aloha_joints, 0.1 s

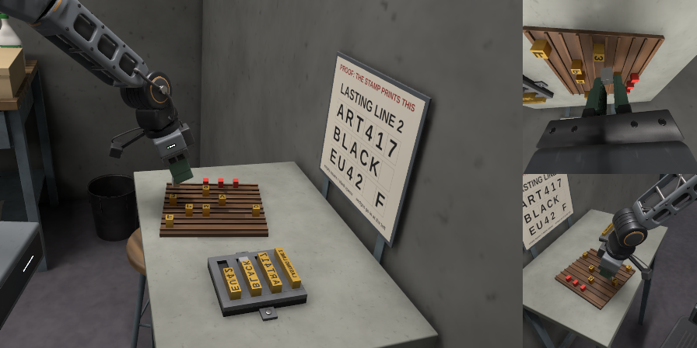R joints -42 21 112 -18 31 37, 434 295 940, 33 9 -94, -31 95 -2, 15. Torso joints 477. Camera 512 -533 1369, 9 89 -45, 99 -6 8
[-0.729, 0.371, 1.948, -0.309, 0.534, 0.652, 0.16, 0.477]

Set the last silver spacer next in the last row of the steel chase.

[-0.638, 0.355, 1.959, -0.129, 0.531, 0.244, 0.00, 0.477]
